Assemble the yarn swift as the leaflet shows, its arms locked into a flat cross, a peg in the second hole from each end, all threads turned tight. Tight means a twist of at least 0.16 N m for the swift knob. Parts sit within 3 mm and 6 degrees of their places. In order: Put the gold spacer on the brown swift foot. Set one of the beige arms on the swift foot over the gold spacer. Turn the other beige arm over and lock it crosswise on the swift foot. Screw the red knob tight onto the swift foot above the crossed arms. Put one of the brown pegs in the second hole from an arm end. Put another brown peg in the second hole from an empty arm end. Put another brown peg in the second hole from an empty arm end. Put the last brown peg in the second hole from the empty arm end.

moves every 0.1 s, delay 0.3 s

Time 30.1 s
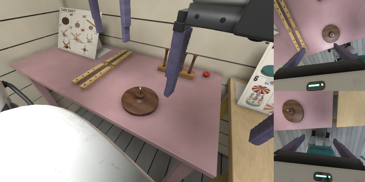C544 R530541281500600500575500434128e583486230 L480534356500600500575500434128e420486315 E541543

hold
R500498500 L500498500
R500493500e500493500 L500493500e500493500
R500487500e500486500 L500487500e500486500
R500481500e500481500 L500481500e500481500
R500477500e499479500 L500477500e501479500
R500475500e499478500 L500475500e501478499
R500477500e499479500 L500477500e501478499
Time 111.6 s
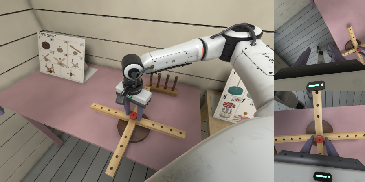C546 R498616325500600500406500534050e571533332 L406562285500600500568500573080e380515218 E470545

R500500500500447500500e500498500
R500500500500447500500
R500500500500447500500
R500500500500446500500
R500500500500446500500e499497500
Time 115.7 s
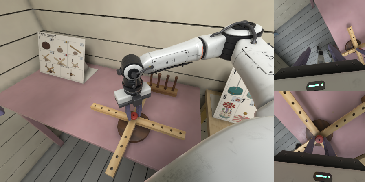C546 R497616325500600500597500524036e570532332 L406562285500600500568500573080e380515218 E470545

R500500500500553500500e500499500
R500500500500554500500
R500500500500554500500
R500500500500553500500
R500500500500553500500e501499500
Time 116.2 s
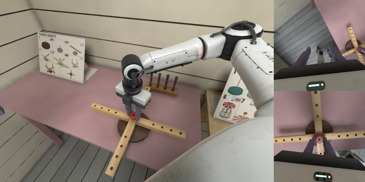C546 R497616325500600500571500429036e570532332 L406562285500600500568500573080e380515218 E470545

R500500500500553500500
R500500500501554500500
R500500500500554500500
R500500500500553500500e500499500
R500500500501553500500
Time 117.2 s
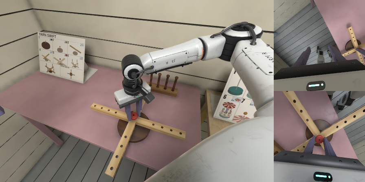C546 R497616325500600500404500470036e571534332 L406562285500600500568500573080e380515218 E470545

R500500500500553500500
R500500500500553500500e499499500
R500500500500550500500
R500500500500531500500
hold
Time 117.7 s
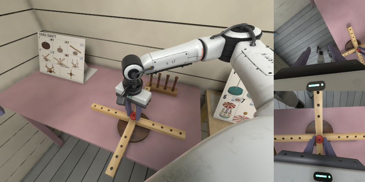C546 R497616325500600500426500567036e571534332 L406562285500600500568500573080e380515218 E470545

hold
R500500500500500500500
R500500500500500500514
hold
hold
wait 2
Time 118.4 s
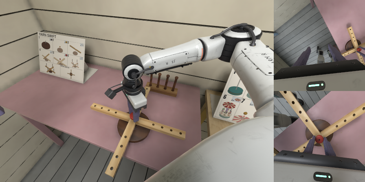C546 R497616325500600500455500589036e571534332 L406562285500600500568500573080e380515218 E470545

hold
R500500500500497500500
R500500500500478500500
R500500500500457500500
R501500500500448500500e500497500
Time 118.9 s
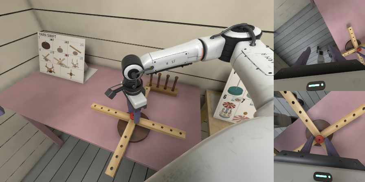C546 R497616325500600500454500589050e571534332 L406562285500600500568500573080e380515218 E470545

R501500500500447500500
R500500500500447500500
R499501500500446500500
R499500500500446500500e498496500
R500500500500447500500
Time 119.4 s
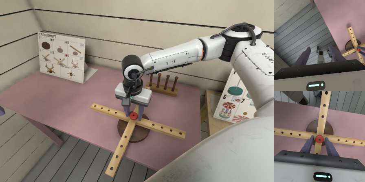C546 R498617325500600500401500515050e571534332 L406562285500600500568500573080e380515218 E470545

R500499500500447500500
R500499500500447500500
R500500500500447500500
R500501500500447500500e501498500
R501500500500447500500
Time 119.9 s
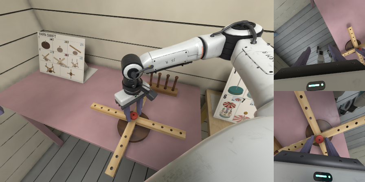C546 R497616325500600500429500430050e570532332 L406562285500600500568500573080e380515218 E470545

R500500500500447500500
R500500500500447500500
R500500500500447500500e500497500
R500500500500447500500
R500500500500447500500
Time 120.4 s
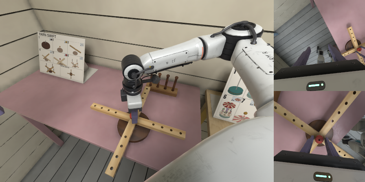C546 R498616325500600501533501406050e571533332 L406562285500600500568500573080e380515218 E470545

R500500500500447499500
R500500500500446499500
R500500500500446500500e499497500
R500500500500447500500
R500500500500447500500
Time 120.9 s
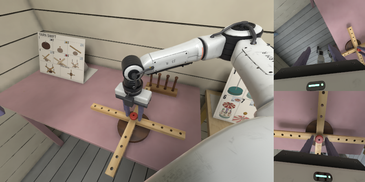C546 R497617325500600501595500470050e571533332 L406562285500600500568500573080e380515218 E470545

R500500500500447499500
R500500501500447499500
R500500500500447500500e499497500
R500500500500447500500
R500500500500451500500
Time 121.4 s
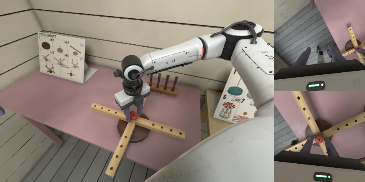C546 R497617325500600500568500574050e570533332 L406562285500600500568500573080e380515218 E470545

R500500500500470500500
R500500500500490500500
hold
R500500500500500500460
R500500500500500500460
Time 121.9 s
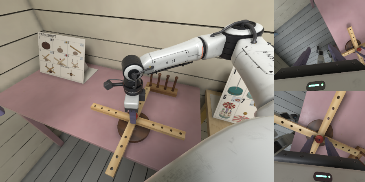C546 R497617325500600500506500600050e570532332 L406562285500600500568500573080e380515218 E470545

R501500500500500500460
hold
R500500500500500500460
R500500500500500500490
R500500500500504500490
R500500500500523500490
R500500500500543500500
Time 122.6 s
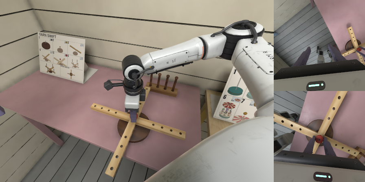C546 R498617325500600500506500600036e571532332 L406562285500600500568500573080e380515218 E470545

R500500500500552500500e500498500
R500500500500553500500
R500500500500553500500
R500500500500553500500
R500500501500554500500e499499500
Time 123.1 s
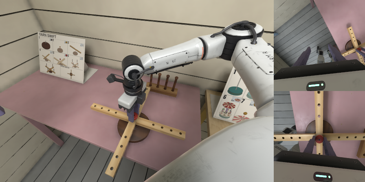C546 R498616325500600500566500575036e570532332 L406562285500600500568500573080e380515218 E470545

R500500501500554500500
R500500501500553500500
R500500501500553500500
R501500501500554500500e500499500
R501500501500554500500
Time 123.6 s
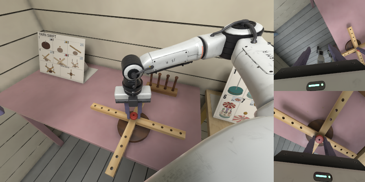C546 R497616325500600500599500483036e570532332 L406562285500600500568500573080e380515218 E470545

R501500500500553500500
R501500500500553500500
R501500500500553500500e500499500
R501500500500553500500
R501500500500553500500
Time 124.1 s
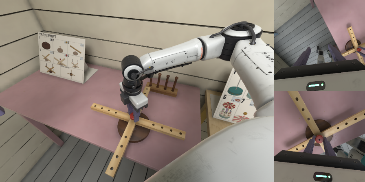C546 R497617325500600500545500411036e570533332 L406562285500600500568500573080e380515218 E470545

R501500500500554500500
R501500500500554500500e500499500
R501500500501553500500
R501500500500553500500
R501500499500553500500
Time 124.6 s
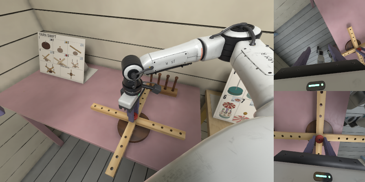C546 R497617325500600500438500421036e571534332 L406562285500600500568500573080e380515218 E470545

R501500499500553500500e499499500
R500500499500553500500
R500500499500553500500
R500500499500554500500
R500500499500554500500e499499500
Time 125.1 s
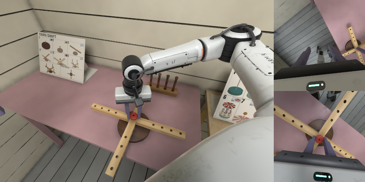C546 R497617325500600500401500512036e571534332 L406562285500600500568500573080e380515218 E470545

R500500499500549500500
R500500500500530500500
R500500500500510500500
R500500500500502500500
hold
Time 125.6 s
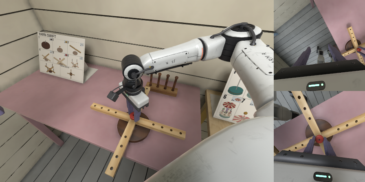C546 R498616325500600500452500588036e571534332 L406562285500600500568500573080e380515218 E470545

hold
R500500500500500500514
hold
hold
hold
R500500500500496500500
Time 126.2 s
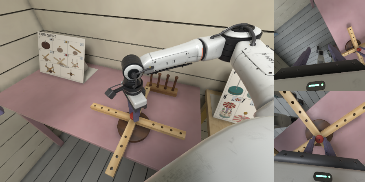C546 R498616325500600500456500590036e571534332 L406562285500600500568500573080e380515218 E470545

R500500500500477500500
R500500500500457500500
R500500500500448500500e499497500
R500500500500447500500
R499500500500447500500
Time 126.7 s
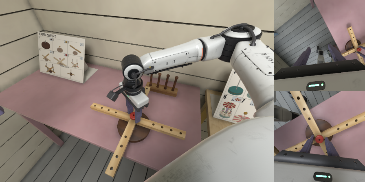C546 R498616325500600500428500569050e571534332 L406562285500600500568500573080e380515218 E470545

R500500500500447500500
R500500500500447500500e500497500
R500500500500446500500
R500500500500446500500
R500500500500447500500
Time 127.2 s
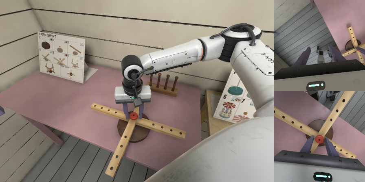C546 R498617325500600500403500475050e571533332 L406562285500600500568500573080e380515218 E470545

R500500500500447500500
R500500500500447500500e500497500
R500500500500447500500
R500500500500447500500
R500500500500447500500
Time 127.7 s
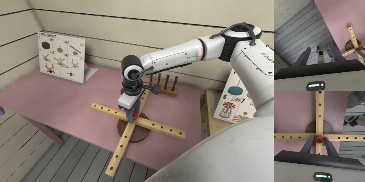C546 R498617325500600500472500404050e570533332 L406562285500600500568500573080e380515218 E470545

R500500500500447500500e500497500
R500500500500447500500
R500500500500447500500
R500500500500447499500
R500500500500447499500
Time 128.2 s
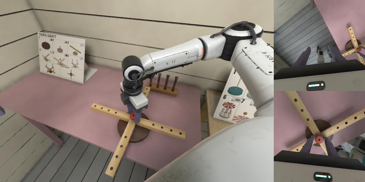C546 R497617325500600500568501427050e571533332 L406562285500600500568500573080e380515218 E470545

R500500500500447500500e499497500
R500500500500447500500
R500500500500446500500
R500500500500446500500
R500500501500447500500
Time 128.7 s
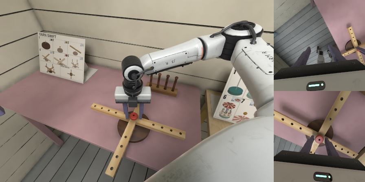C546 R497617325500600500598500520050e570532332 L406562285500600500568500573080e380515218 E470545

R500500500500447499500e497496500
R500500500500447499500
R500499500500451500500
R500499500500470500500
R501501500500490500500
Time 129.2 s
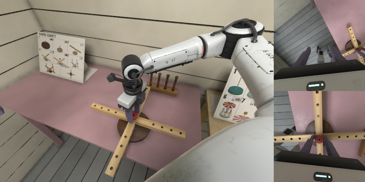C546 R497616325500600500533500594050e570531332 L406561285500600500568500573080e380515218 E470545

hold
R500500500500500500460
R500500500500500500460
R500500500501500500460
R500500500500500500460
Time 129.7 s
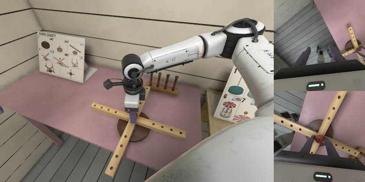C546 R498616325500600500506500600050e570531332 L406561285500600500568500573080e380515218 E470545

R500500500500500500490
R500500500500500500490
R500500500500504500490
R500500500500522500500
R500500500500542500500
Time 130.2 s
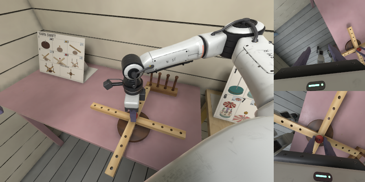C546 R498616325500600500506500600036e570531332 L406561285500600500568500573080e380515218 E470545

R500500500500551500500e500498501
R500500500500552500500
R500500500500551500500
R500500500500552500500
R500500500500552500500e500498500
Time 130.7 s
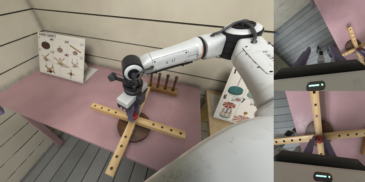C546 R497617325500600500572500570036e570532332 L406562285500600500568500573080e380515218 E470545

R500500500500552500500
R500500500500552500500
R500500500500551500500
R500500500500551500500
R501500500500550500500e501498500
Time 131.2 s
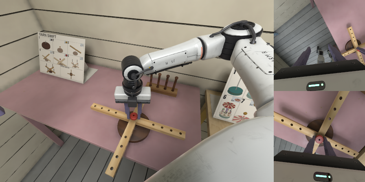C546 R497617325500600500599500487036e570532332 L406562285500600500568500573080e380515218 E470545

R501500500500540500500
R501500500500529500500
R501500500500524500500
R501500500500521500500
R501500500500514500500
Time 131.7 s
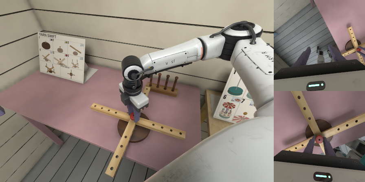C546 R497617325500600500551500414036e571533332 L406562285500600500568500573080e380515218 E470545

hold
hold
hold
hold
R500500500500501500514
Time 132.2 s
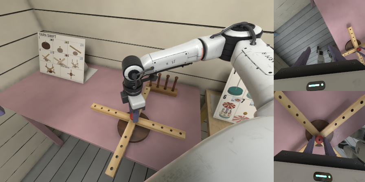C546 R498617325500600500533500406036e571533332 L406562285500600500568500573080e380515218 E470545

hold
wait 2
R500493500
R500480500
R503473509501498499491
R509476526502494498500
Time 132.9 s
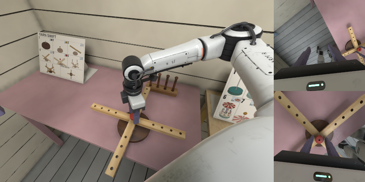C546 R498616325500600500533500405050e571533332 L406562285500600500568500573080e380515218 E470545

R514481539503490497500
R516486544504489497500
R516489546504489497500e508493497
R517490547504488496500
R517491547504488496500
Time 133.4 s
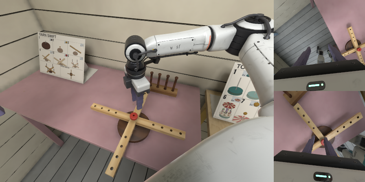C546 R503604340503600505545503411041e575528331 L406562285500600500568500573080e380515218 E470545

R517493547504488496500
R517495548504488496500
R517497548504489495500
R517498547503489495500
R516499547503488495500
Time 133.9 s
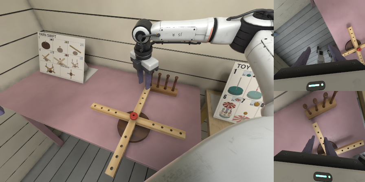C546 R512599364507599511562504422041e577526330 L406562285500600500568500573080e380515218 E470545

R516501546504488496500
R516502544504489496500
R513507536503492496500
R508513524502495497500
R505513513501497498500
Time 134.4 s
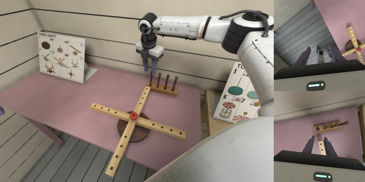C546 R522599392513597519579501439041e571528332 L406562285500600500568500573080e380515218 E470545

R502507505
hold
hold
hold
R500508501
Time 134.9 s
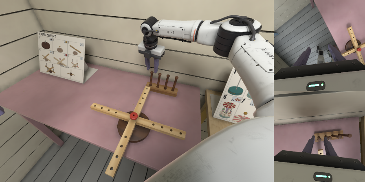C546 R525603399515597521582500443041e568530332 L406562285500600500568500573080e380515218 E470545

R501516502
R501521502
R502521502
R501519502
R501517501e498505500
